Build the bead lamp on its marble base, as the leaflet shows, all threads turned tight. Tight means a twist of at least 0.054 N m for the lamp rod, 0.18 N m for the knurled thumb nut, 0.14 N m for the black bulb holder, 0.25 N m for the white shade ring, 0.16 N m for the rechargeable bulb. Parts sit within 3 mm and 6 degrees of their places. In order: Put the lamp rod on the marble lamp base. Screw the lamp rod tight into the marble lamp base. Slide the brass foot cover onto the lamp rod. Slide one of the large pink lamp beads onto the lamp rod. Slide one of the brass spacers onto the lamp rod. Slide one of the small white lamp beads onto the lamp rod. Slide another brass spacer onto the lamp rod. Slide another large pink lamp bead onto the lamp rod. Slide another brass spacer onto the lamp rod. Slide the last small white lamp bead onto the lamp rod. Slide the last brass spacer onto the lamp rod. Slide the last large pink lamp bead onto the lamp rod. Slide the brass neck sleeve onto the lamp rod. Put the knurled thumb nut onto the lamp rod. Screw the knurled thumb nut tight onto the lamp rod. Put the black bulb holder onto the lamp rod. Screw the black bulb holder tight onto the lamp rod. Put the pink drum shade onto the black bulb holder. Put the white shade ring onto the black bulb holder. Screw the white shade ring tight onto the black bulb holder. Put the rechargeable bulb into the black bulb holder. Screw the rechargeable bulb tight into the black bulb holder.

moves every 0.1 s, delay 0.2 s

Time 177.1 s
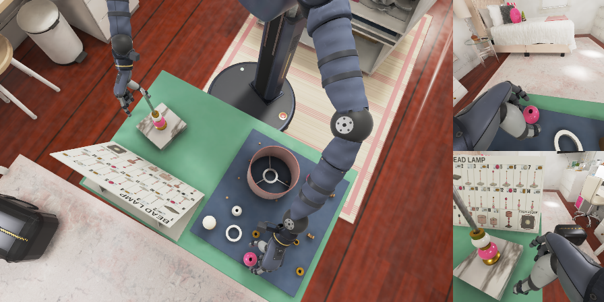C573 R417753374544582463436500423060t515496625i515597625m506543575r490541566l478539559e414671478 L523753237450587500500500600037t515489625i515417626m507457574r490460566l478461560e575663317

L500518500500499500500
L501512500
hold
hold
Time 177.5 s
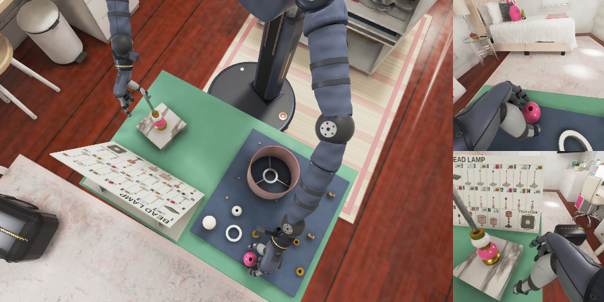C573 R417753374544582463436500423060t515496625i515597625m506543575r490541566l478539559e414671478 L523761235450586500500500600037t515489625i515417626m507457574r490460566l478461560e570673319

hold
hold
Lt500495500i500505500
hold
Li500505500
